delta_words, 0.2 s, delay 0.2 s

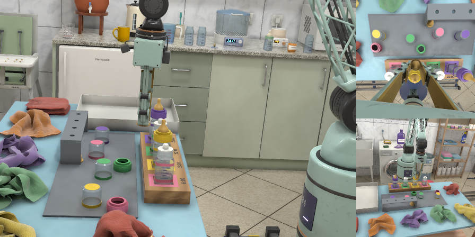R -65 479 1479, -2 100 1, 6 -1 100, 32. Base. Camera 683, 2 31 95, 100 -8 0

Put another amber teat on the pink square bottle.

R right 49 up 13 near 76 tipnear 1 ccw 17 tipright 1 close 2 B500500500
